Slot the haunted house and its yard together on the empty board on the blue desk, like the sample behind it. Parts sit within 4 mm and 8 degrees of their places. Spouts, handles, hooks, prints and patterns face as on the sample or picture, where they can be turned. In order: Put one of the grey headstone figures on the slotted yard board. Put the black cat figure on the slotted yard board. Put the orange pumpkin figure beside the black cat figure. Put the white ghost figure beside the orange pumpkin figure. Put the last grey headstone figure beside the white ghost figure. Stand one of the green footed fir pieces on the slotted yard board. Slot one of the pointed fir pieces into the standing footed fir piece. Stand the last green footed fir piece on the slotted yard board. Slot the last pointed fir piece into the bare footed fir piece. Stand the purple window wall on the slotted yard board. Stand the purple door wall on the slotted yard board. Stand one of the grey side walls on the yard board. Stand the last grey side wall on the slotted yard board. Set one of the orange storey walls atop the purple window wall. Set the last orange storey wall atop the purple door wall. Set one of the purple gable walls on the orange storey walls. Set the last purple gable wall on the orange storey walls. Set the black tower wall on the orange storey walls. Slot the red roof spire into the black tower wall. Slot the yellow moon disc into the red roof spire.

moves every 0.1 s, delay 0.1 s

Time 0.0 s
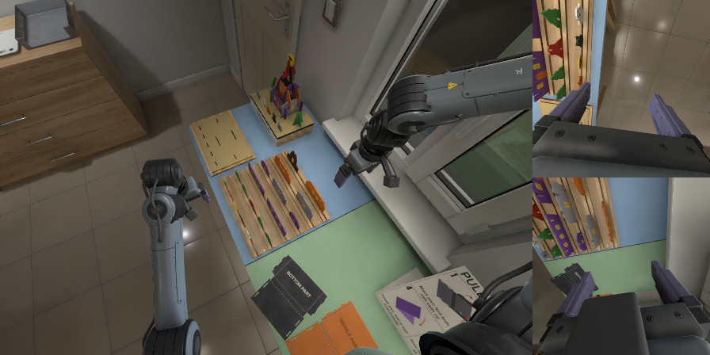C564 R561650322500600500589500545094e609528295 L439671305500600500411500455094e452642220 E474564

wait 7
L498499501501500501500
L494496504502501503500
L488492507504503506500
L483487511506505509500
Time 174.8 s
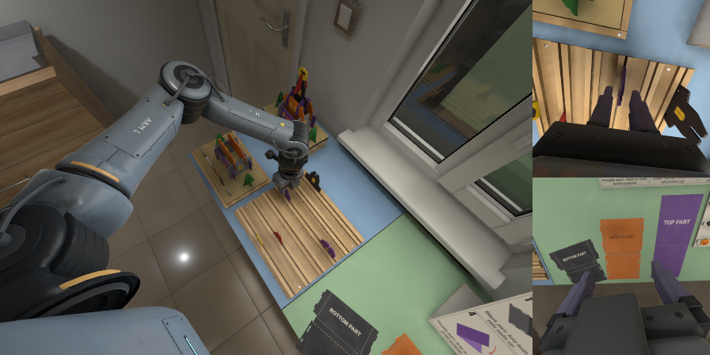C563 R603652199500600500568500427094e592530147 L517697337500600500583500556029e456585339 E547563

L500506500
L500504500
hold
hold
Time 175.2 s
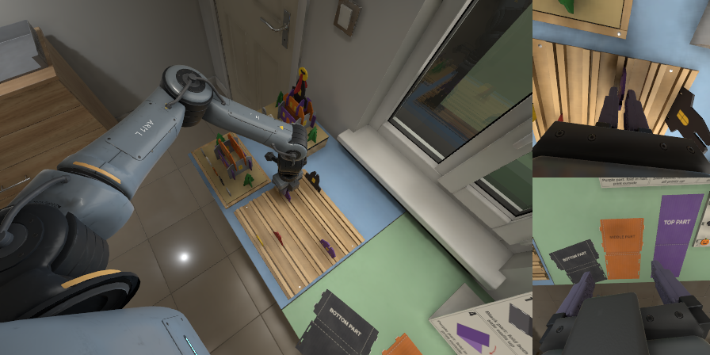C563 R603652199500600500568500427094e592530147 L517699337501600500583499556003e456586339 E547563

L500500500
hold
hold
L500497500
L500493500
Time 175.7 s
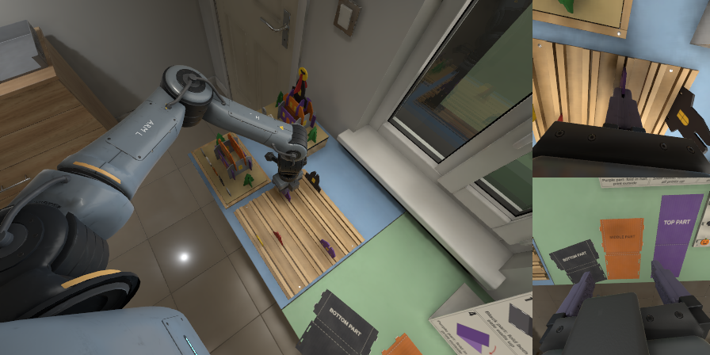C563 R603652199500600500568500427094e592530147 L517699337501600500583499556003e456586339 E547563

L500489500
L499487501500499501500
L496485503500495501500
L494483504500490500500
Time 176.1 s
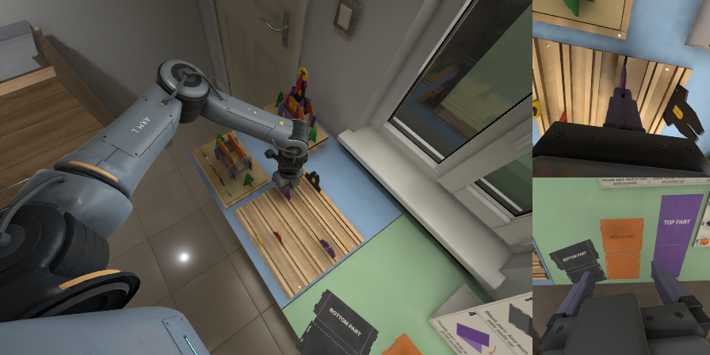C563 R603652199500600500568500427094e592530147 L516692338500600500579500561003e454583340 E547563

L488483507500486500500
L483483510500483500500
L481482512500482500500e478489505
L480481513500482500500
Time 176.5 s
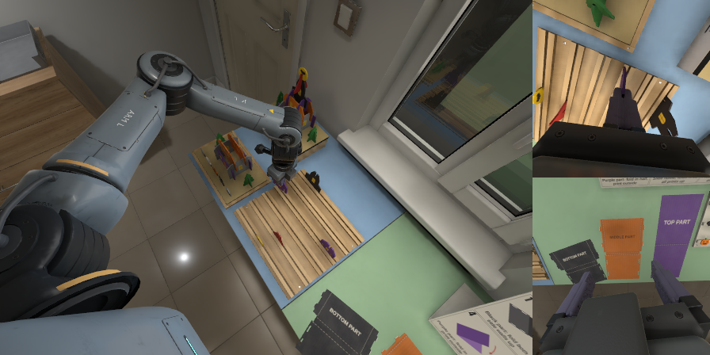C563 R603652199500600500568500427094e592530147 L509685342500600501564499577003e445579342 E547563

L480480513500482500500
L480480513500482501500
L480481513500483501500
L480482513500483500500
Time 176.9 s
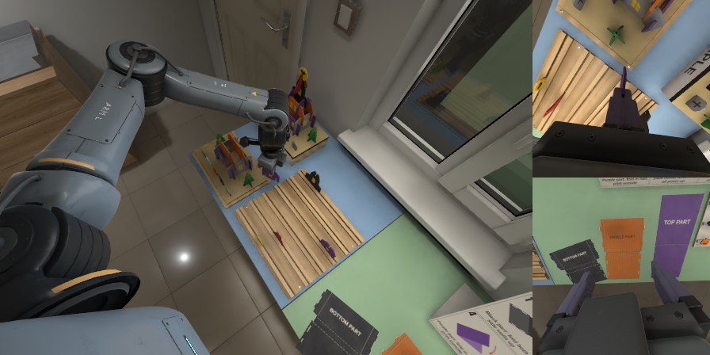C563 R603652199500600500568500427094e592530147 L500676348500600501540499591003e435575343 E547563

L480482513500482500500
L480483513500482500500
L480483512500482500500
L480484513500482500500
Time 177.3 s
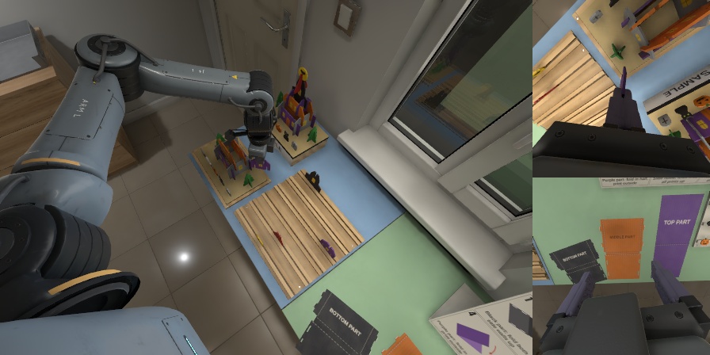C563 R603652199500600500568500427094e592530147 L491668353500600501513499599003e424573343 E547563

L480486513499483501500
L480487512499483500500
L480489513500482500500
L480491513500482500500e484495497
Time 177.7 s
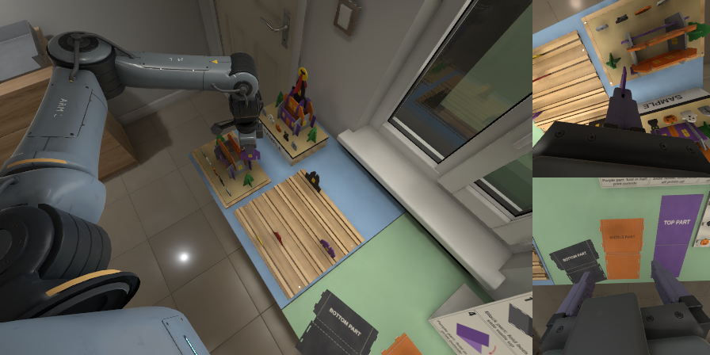C563 R603652199500600500568500427094e592530147 L481662360500600500482500598003e415571341 E547563

L481494513500482500500e485495497
L480497513500482501500
L480500512500482501500
L483500511501483500500
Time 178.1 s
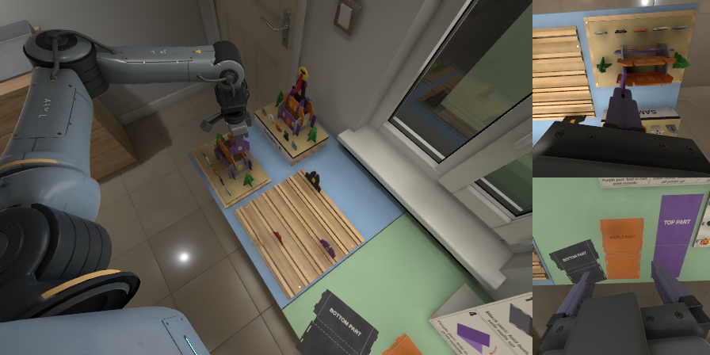C563 R603651199500600500568500427094e592530146 L473660364499600500459500591003e409570339 E547563

L487501508501486500500
L492501505500489500500
L496501503500493500500
L499500501500498500500
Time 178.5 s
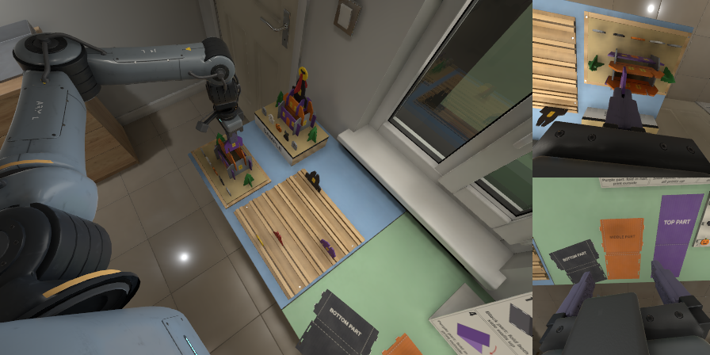C563 R603651199500600500568500427094e592530146 L469661367499600500443500582003e406570338 E547563

hold
hold
L500501500
L500503500
L500505500
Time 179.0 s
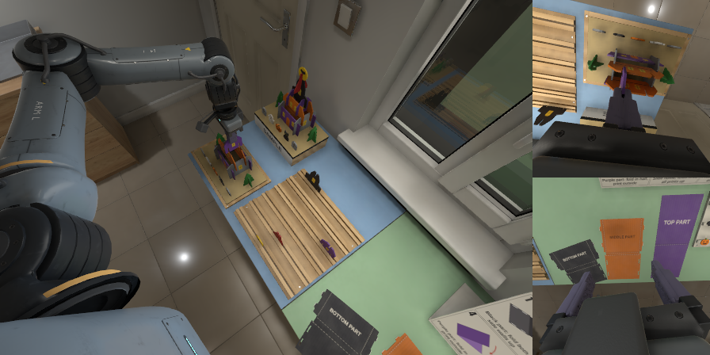C563 R603651199500600500568500427094e592530146 L469662367499600500444500583003e406570338 E547563

L500506500
L500506500
L500505500
L500505500
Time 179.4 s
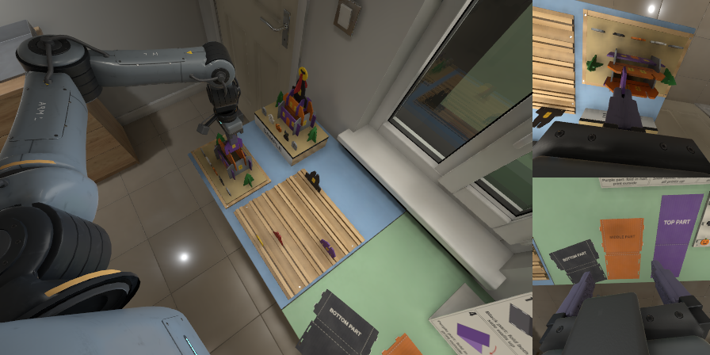C563 R603651199500600500568500427094e592530147 L469664367499600500444500583003e407571338 E547563

L500506500
L500506500
L500506499
L500507499
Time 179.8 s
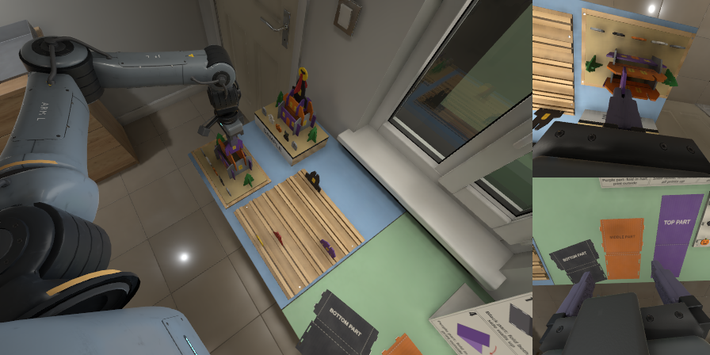C563 R603651199500600500568500427094e592530146 L469666367499600500444499583003e407572339 E547563

L499507499
L499507499
L500507500
L500507500
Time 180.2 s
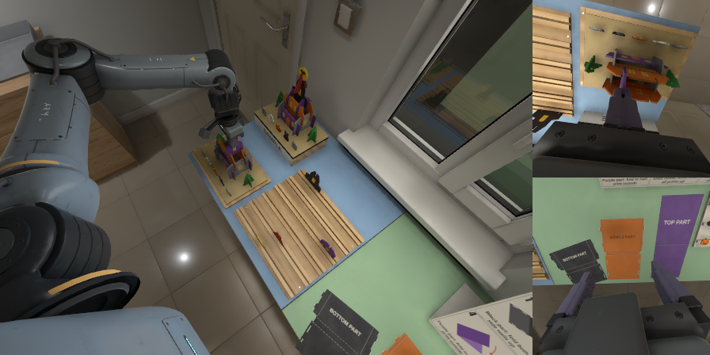C563 R603651199500600500568500427094e592530146 L469668367499600500444499583003e408573339 E547563

L500507499
L499507499
L499507499
L500508499
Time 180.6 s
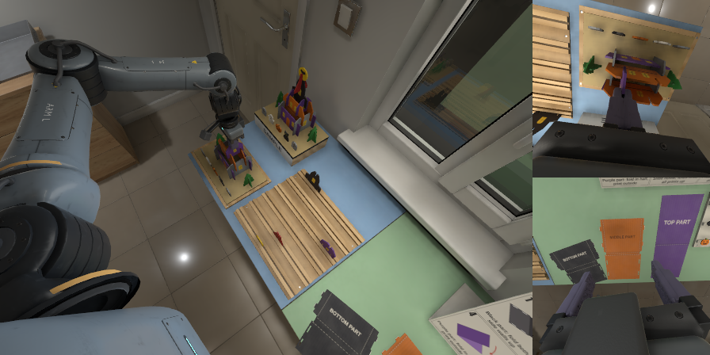C563 R603651199500600500568500427094e592530146 L469671367500600500444500583003e408573339 E547563

L500508499
L500507500
L500507499
L499507499
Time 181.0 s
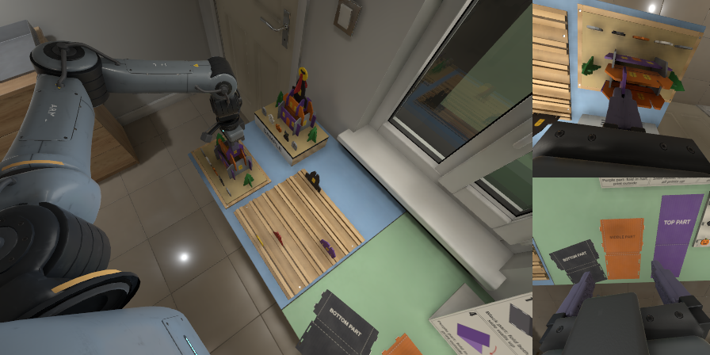C563 R603651199500600500568500427094e592530146 L469674367499600500444499583003e409574339 E547563

L499507500
L500507499
L500506499
L500504500
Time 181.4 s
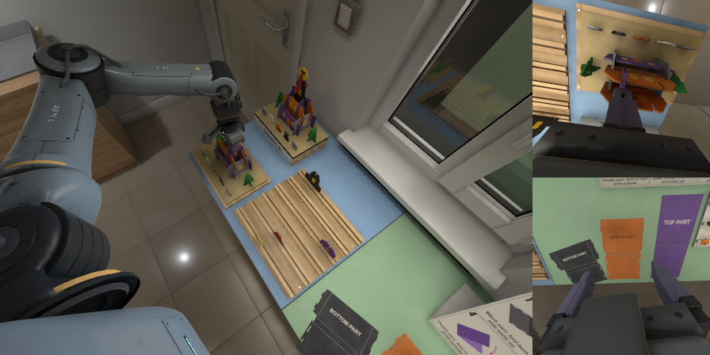C563 R603651199500600500568500427094e592530146 L469675367499600500444499583003e409575339 E547563

L500503499
hold
hold
L500502500499500500525
L500501500
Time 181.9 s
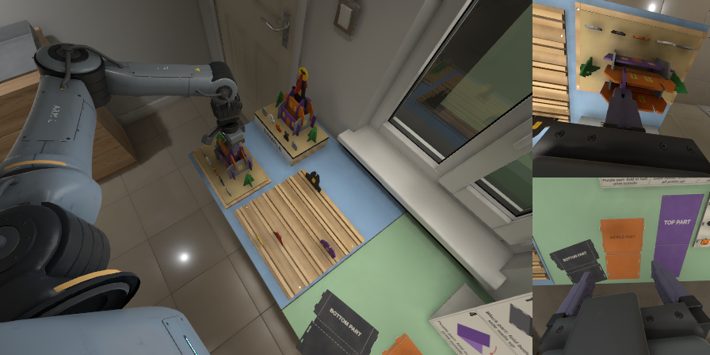C563 R603652199500600500568500427094e592530146 L469676367500600500444500583003e409575339 E547563

hold
hold
hold
hold
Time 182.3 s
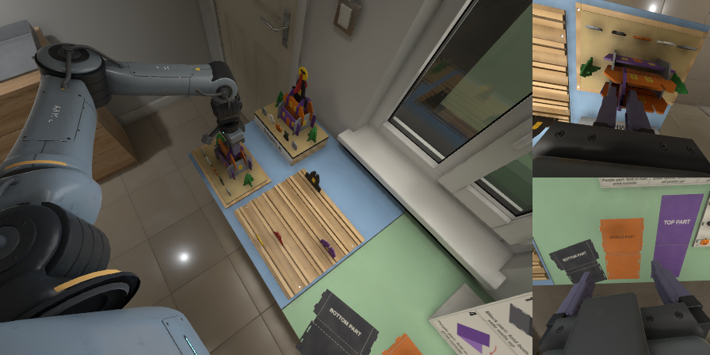C563 R603651199500600500568500427094e592530146 L469676367500600500444500583028e410575339 E547563

L500499500
hold
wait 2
L500494500
L500488500
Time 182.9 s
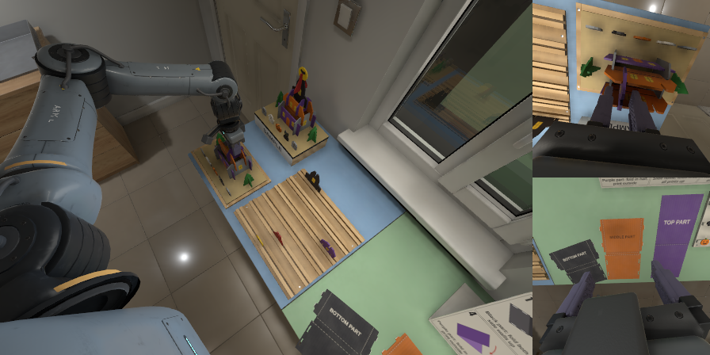C563 R603651199500600500568500427094e592530146 L469675367499600499444500583028e409575339 E547563

L500485501
L501485499500501500500
L506488494500505500500e501493501
L512492488500510500500
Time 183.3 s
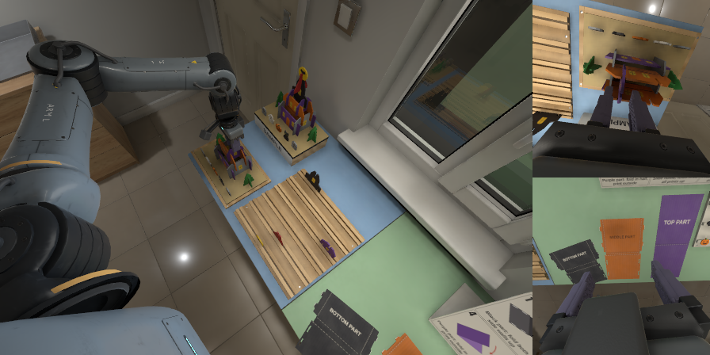C563 R603651199500600500568500427094e591530146 L470669367500600500445500584028e408572339 E547563

L521496479500514500500
L528499472500516500500
L532503468500517500500
L534505465500518500500
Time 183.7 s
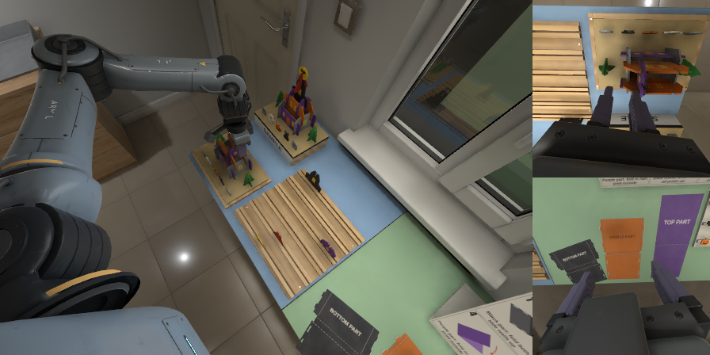C563 R603651199500600500568500427094e591530146 L482667355500600500468500595028e415572341 E547563

L535507464500518500500e533502506
L536508465500518500500e537501505
L536510465500518500500
L535511464499518500500
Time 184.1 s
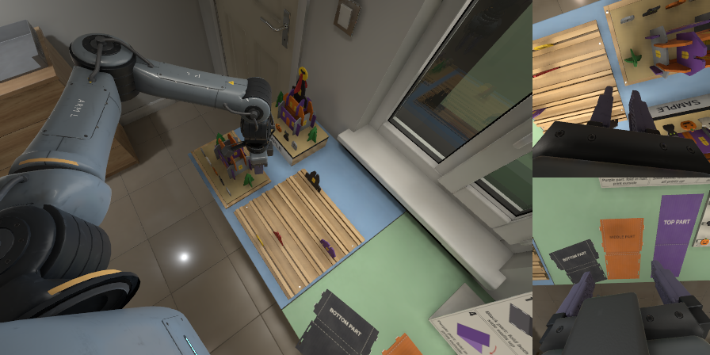C563 R603651199500600500568500427094e592530147 L496671341499600501492499600028e431574343 E547563

L535511464499518500500
L535512465500518499500
L535513465500518499500
L534513465500518500500e544506491
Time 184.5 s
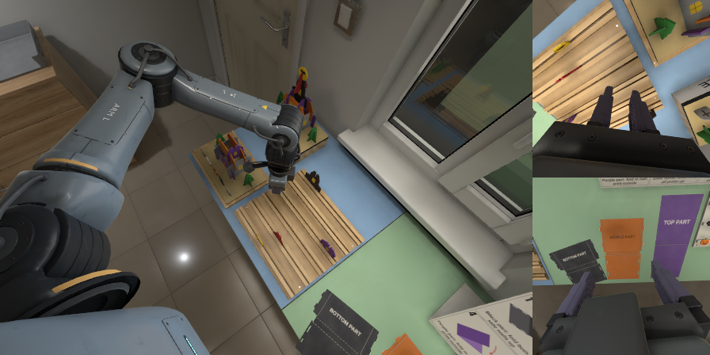C563 R603651199500600500568500427094e592530147 L512676325500600500520500598028e449578342 E547563

L535513465500518500500e545505488
L536512466500517500500
L534513465500517500500
L534513464500518499500
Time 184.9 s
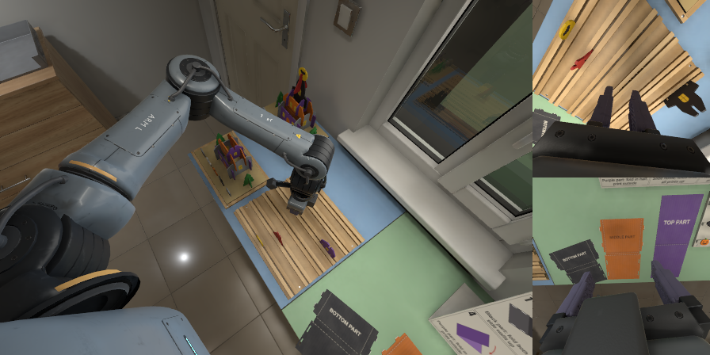C563 R603652199500600500568500427094e592530147 L529683308499600500549500587028e470582335 E547563

L535512465500518499500
L535511466500518500500e541505473
L533510467500518500500e538503472
L530508470500517499500e532504473
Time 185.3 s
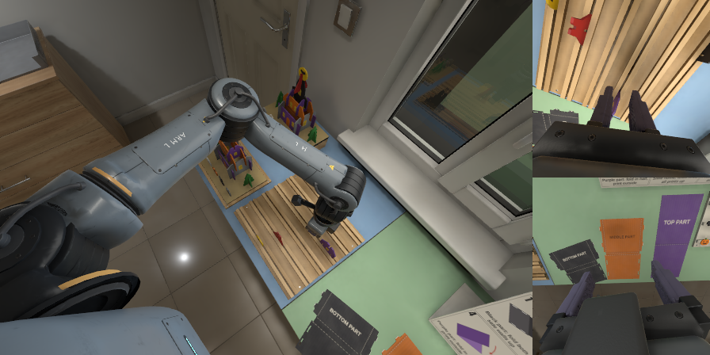C563 R603652199500600500568500427094e592530147 L543688294500600500569500572028e488585323 E547563

L522507477500514500500
L515506485500511500500
L508504493500506499500
L502502499500502499500
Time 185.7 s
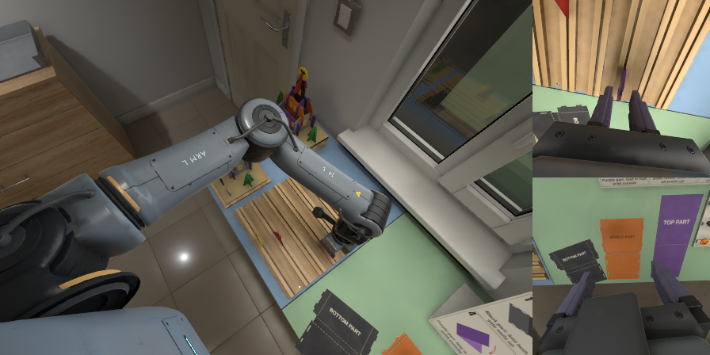C563 R603652199500600500568500427094e592530147 L552690285500600500582500557028e495587316 E547563

hold
hold
hold
L500505500
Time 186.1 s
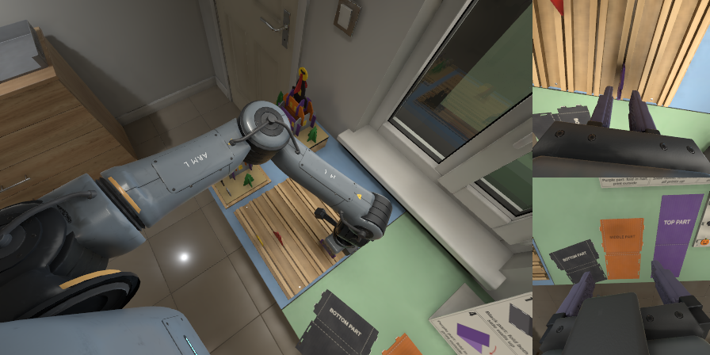C563 R603652199500600500568500427094e592530147 L552691285501600500583499556028e495587316 E547563

L499510499
L499513499
L500514500
L501512500
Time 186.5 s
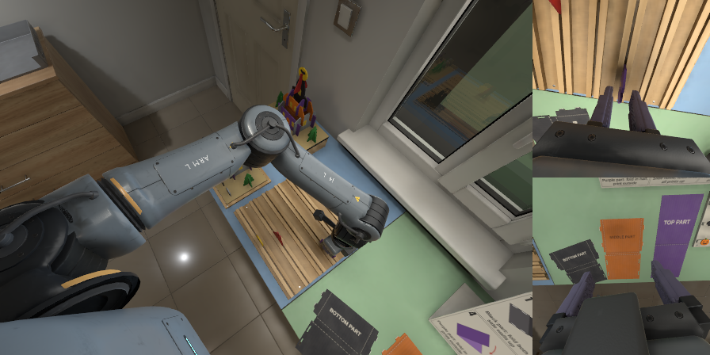C563 R603652199500600500568500427094e592530147 L552695285500600500583499556028e496590315 E547563

L500509500500500501472
L499506500
L500504500
hold
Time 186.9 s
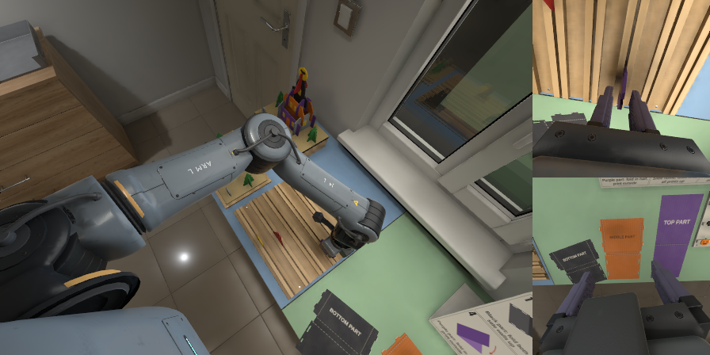C563 R603652199500600500568500427094e592530147 L552699285500600500583500556028e496592313 E547563

hold
hold
hold
hold
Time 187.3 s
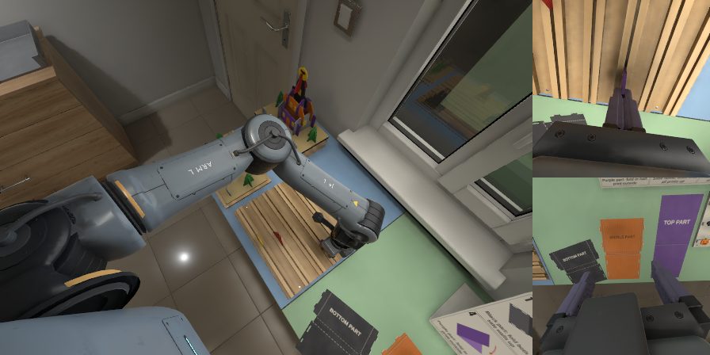C563 R603652199500600500568500427094e592530147 L552699285500600500583500556003e496592313 E547563

hold
L500497500
L500493500
L500489501
L499487502500499500500
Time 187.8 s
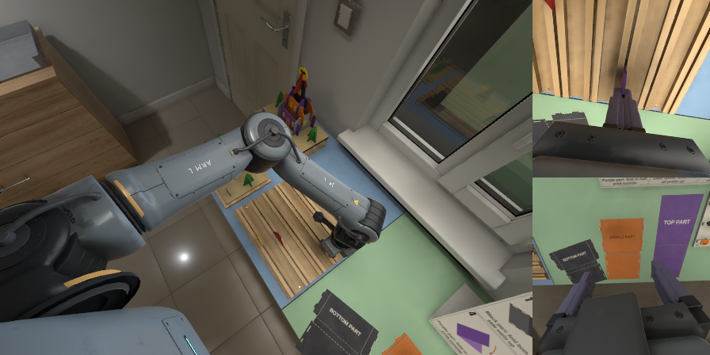C563 R603652199500600500568500427094e592530147 L552696285500600500583500556003e496590314 E547563

L494486505500496500500
L489485511500492500500
L481484521500488500500e481488522
L474483528500486500500
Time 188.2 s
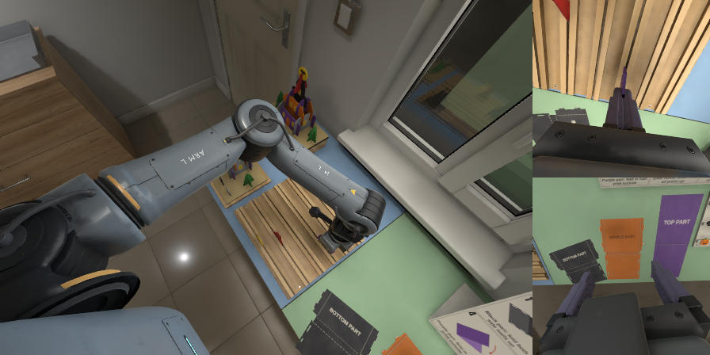C563 R603652199500600500568500427094e592530147 L547690290500600501575500566003e490586321 E547563

L469483532500485500500
L468482533500485501500
L467482534499485501500
L468482534500485500500
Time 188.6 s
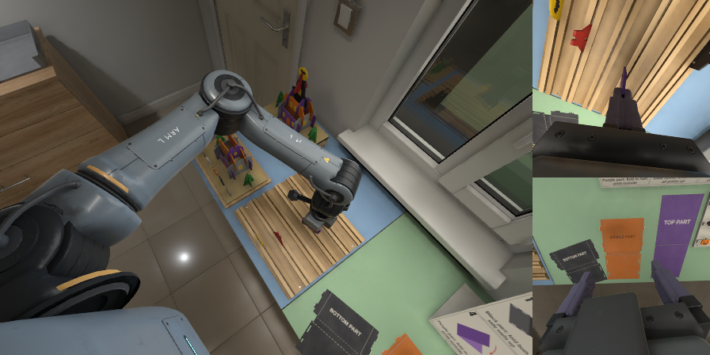C563 R603651199500600500568500427094e592530146 L533681305500600500558500581003e473582334 E547563

L467482534500485500500e461485519
L467482534500485500500
L468482535500485501500
L468482534500485501500
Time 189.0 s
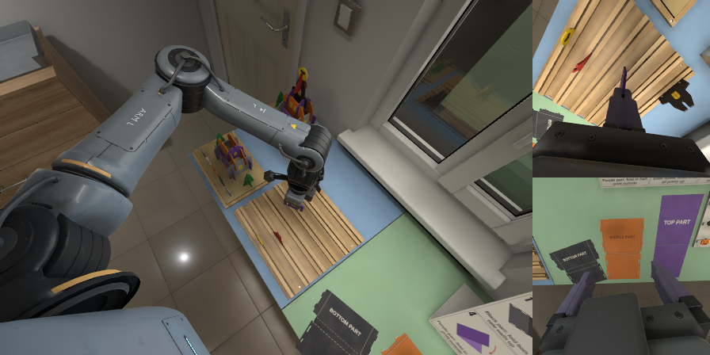C563 R603652199500600500568500427094e592530146 L518673320500600500537500593003e454576341 E547563

L468482533500485500500
L467483534500485500500e460488506
Re500501499 L467484535500485500500e463481503
L468484534500485501500e464484502
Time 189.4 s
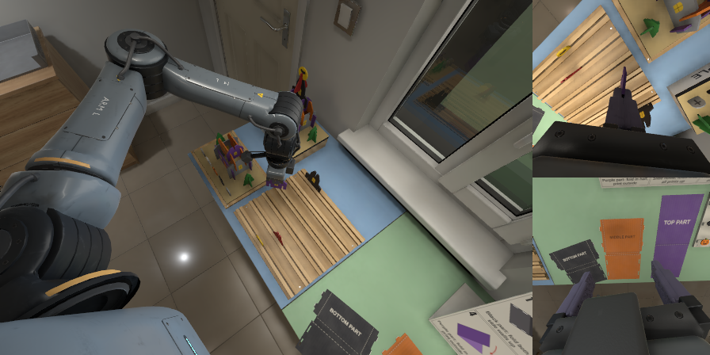C563 R603651199500600500568500427094e591530146 L503665335500600500515500599003e436569343 E547563

L468485534500485501500e466489499
L467487534500485500500
L468487534500485500500
L467489535500485501500e473493495
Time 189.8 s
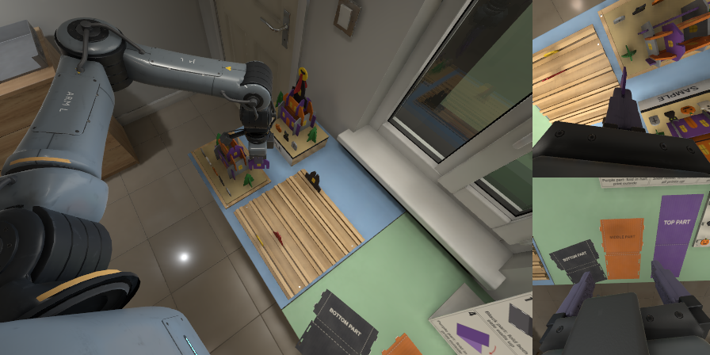C563 R603652199500600500568500427094e592530146 L488659350500600500491500600003e420567342 E547563

L468491535500485500500e475491494
Re500498501 L468494535500485500500e477497494
L467497534500485501500e479500495
L468500534501485501500
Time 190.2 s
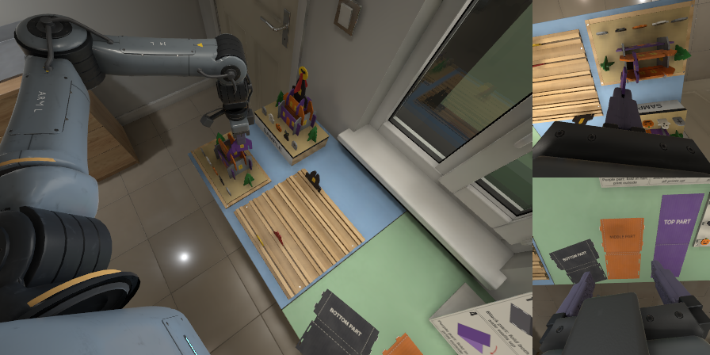C563 R603651199500600500568500427094e592529146 L474656366500600499468501595003e410564339 E547563

L469503532501485500500
L472506529500485500500
L479509522500487500500
L487509515501490500500
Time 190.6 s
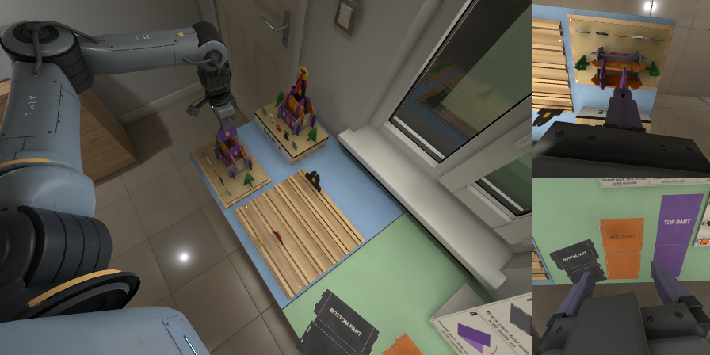C563 R603651199500600500568500427094e591530146 L462658378500600499448501585003e406566338 E547563

L494508507
L498505502
L500502500500500500500
hold
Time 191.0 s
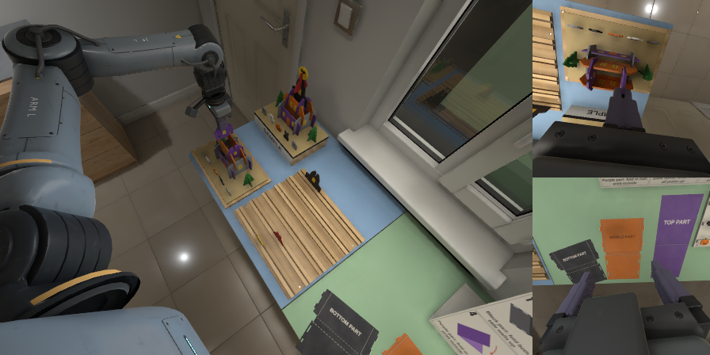C563 R603651199500600500568500427094e591530146 L460661380500600500444500583003e406567338 E547563

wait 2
L501501500
L501503500500499501500
L501504500
L500504500
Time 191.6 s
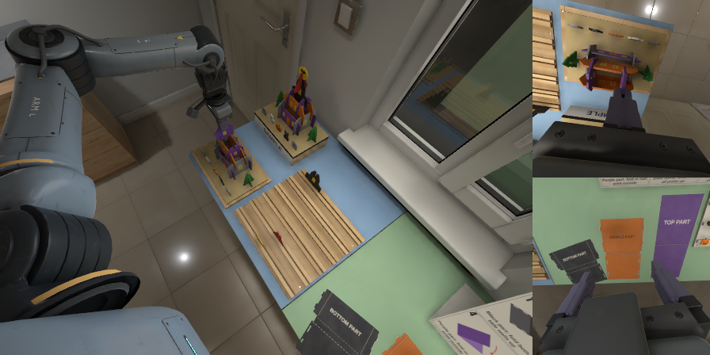C563 R603651199500600500568500427094e591530146 L460662380499600500443500582003e407567338 E547563

L500504500
L500505500
L500505500
L500505500
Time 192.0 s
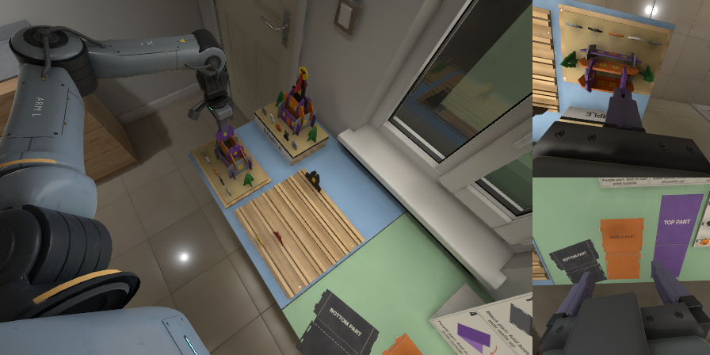C563 R603651199500600500568500427094e591530146 L460664380499600500443499582003e407568339 E547563

L500505500
L500506499
L500507499
L500507499
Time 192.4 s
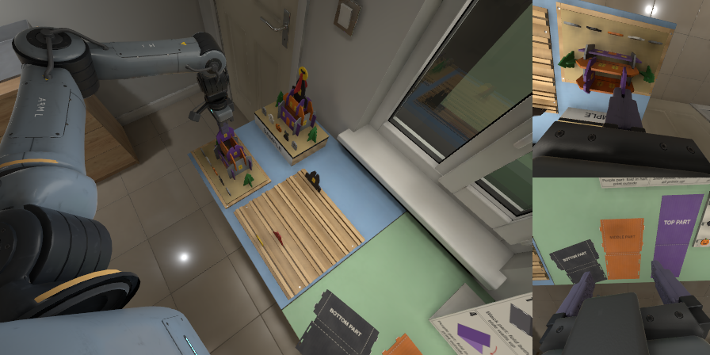C563 R603651199500600500568500427094e591530146 L460666380499600500443499582003e408568339 E547563

L500507499
L500507499
L500507499
L499507499
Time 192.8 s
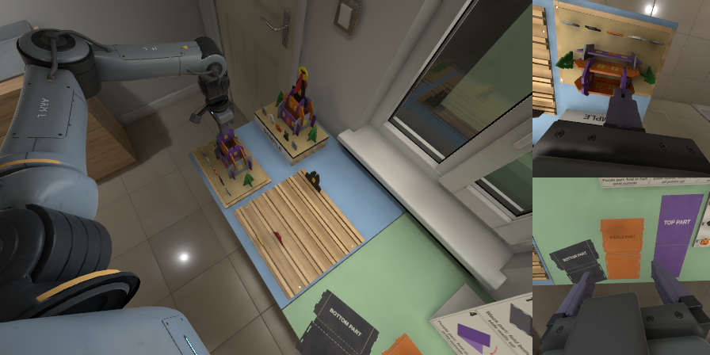C563 R603651199500600500568500427094e591530146 L460668380499600500443499582003e408569339 E547563

L499507499
L500507499
L500507499
L500508498
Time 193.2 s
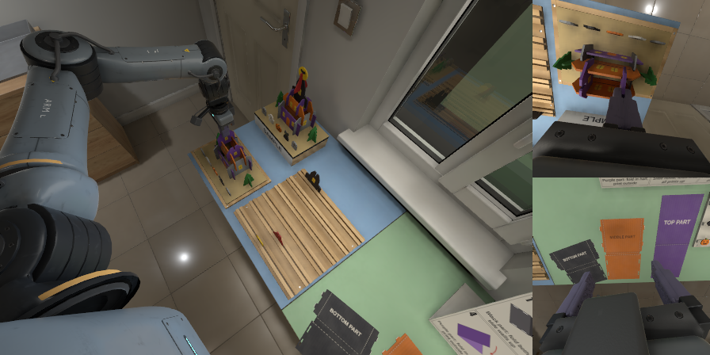C563 R603651199500600500568500427094e591530146 L460671380499600500443499582003e409570339 E547563

L500508498
L500507499
L500507499
L500507499
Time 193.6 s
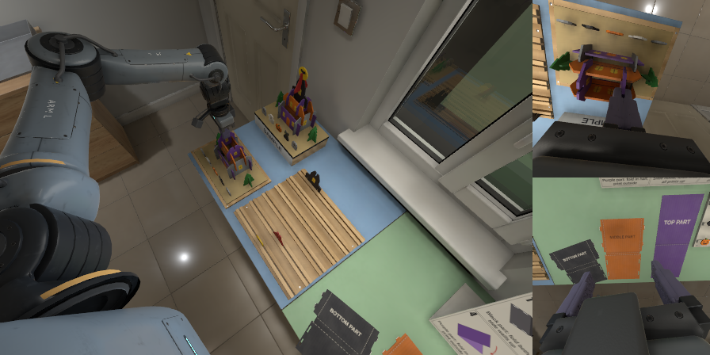C563 R603651199500600500568500427094e591530146 L460673380499600500443499582003e410571339 E547563

L500508499
L500508498e503498501
L500506498e503498501
L500505498
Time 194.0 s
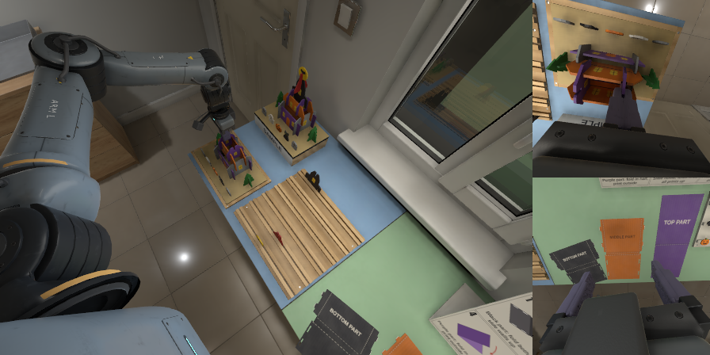C563 R603651199500600500568500427094e592529147 L460675380499600500443499582003e410571340 E547563

hold
hold
hold
L500502499499500500525
hold
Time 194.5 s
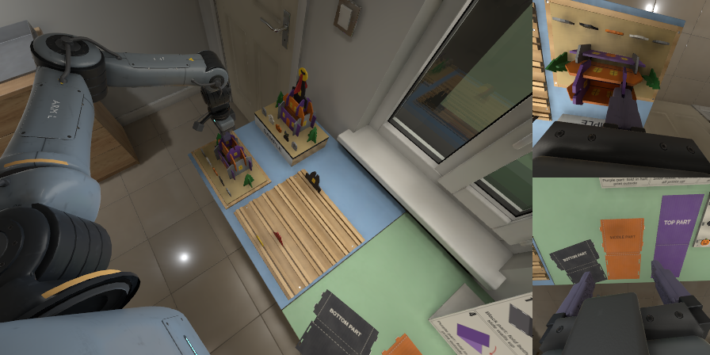C563 R603652199500600500568500427094e592530147 L460676380499600500443499582003e411571340 E547563

hold
L500501499
hold
hold
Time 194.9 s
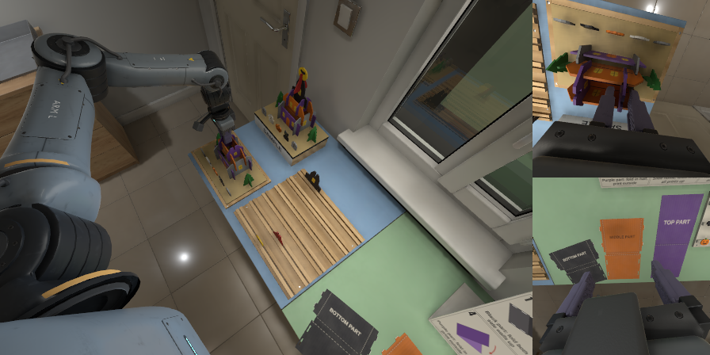C563 R603652199500600500568500427094e592530147 L460676380499600499443500582028e411571340 E547563

L500500500
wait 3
L500494500
L500488500
L500484501
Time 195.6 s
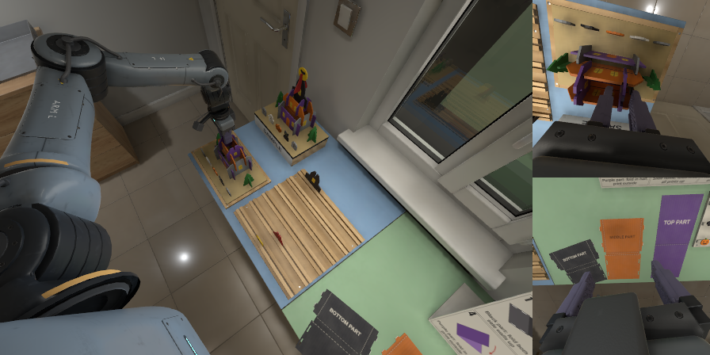C563 R603652199500600500568500427094e592530147 L460674380499600499443500582028e410571339 E547563

L501483500500501500500
L506486497500505500500
L512490495500510500500
L521495492500514500500
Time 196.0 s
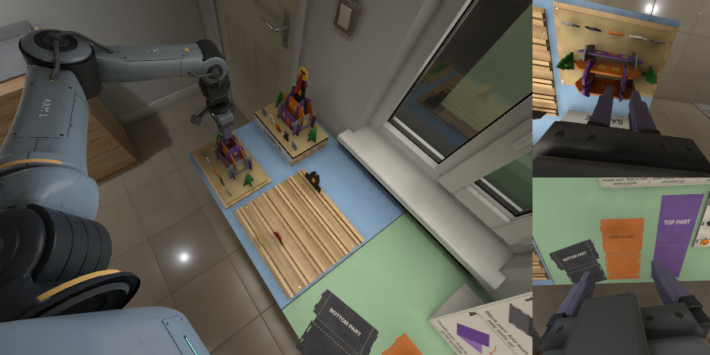C563 R603652199500600500568500427094e592530147 L463668379499600500450500587028e409569339 E547563

L529498489500516500500
L534500487500518500500
L536502487500518500500
L536505487500518500500e528497506
